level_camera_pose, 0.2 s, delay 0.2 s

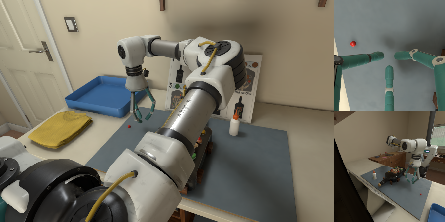R -139 488 688, 0 100 -1, 61 -1 -79, 21, tips 0 -17 199, 15 9 199, -15 9 199. Camera 576, -4 55 83, 100 7 0
R465622422500600499561499421021t500500500i500500500m500500500

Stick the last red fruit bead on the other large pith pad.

R446628433500600500561500421021
